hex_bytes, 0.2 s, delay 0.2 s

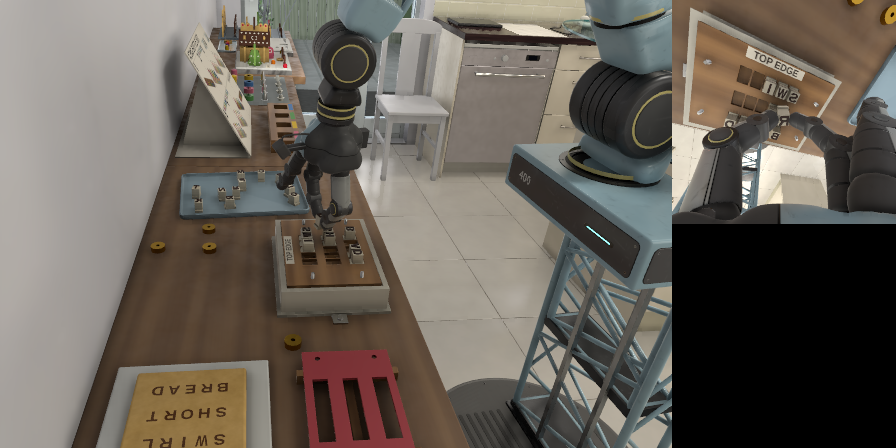R 5 437 830, -6 99 10, -47 -12 87, 13, tips 0 -19 175, 30 108 170, 0 16 177, -30 106 171. Base. Camera 545, 3 48 87, 100 -7 0

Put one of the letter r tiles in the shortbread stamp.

7E673680C8017D6955FFF800800800800800800800800800800800800800800800
